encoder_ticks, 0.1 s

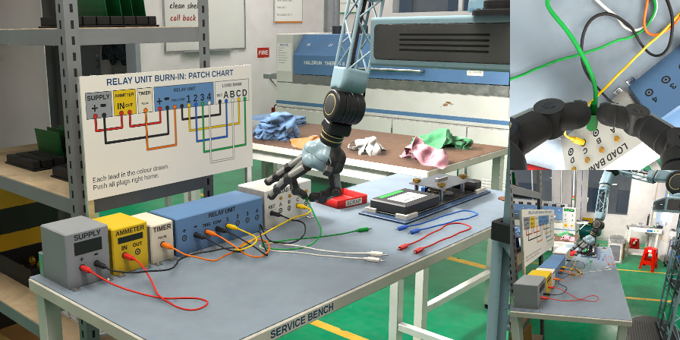R joints 24 70 13 111 -3 -21 -71, 684 -83 117, 40 9 -91, 55 77 32, 4, tips 0 -16 158, 30 95 176, 0 12 161, -30 108 170. Torso joints 847. Base. Camera -629 1091 571, 78 -59 -21, -61 -79 -1
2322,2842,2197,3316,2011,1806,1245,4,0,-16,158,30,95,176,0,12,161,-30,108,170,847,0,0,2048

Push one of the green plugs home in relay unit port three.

2361,2875,2259,3249,1850,1919,1175,0,0,-4,150,30,95,177,0,-6,150,-30,108,170,847,0,0,2048
